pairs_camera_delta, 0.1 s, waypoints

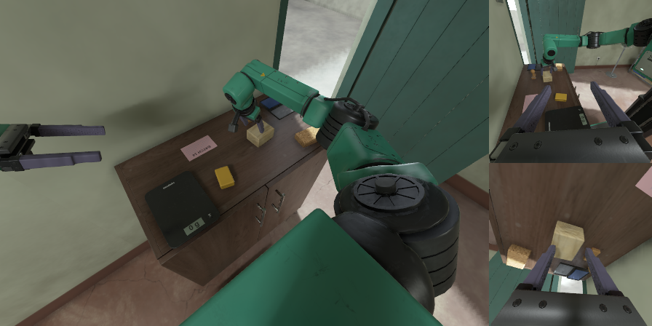R 35 -138 753, 23 25 94, -83 -45 32, 60. L -282 -39 378, 89 -9 44, 40 61 -68, 80. Camera 1414, 0 -59 -81

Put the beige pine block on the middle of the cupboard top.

R: position x=+1 y=-1 z=+1 rotation rx=-0.5 ry=+1.0 rz=+1.3 grip=+20 | L: position x=+0 y=+0 z=+0 rotation rx=+0.1 ry=+0.0 rz=+0.0
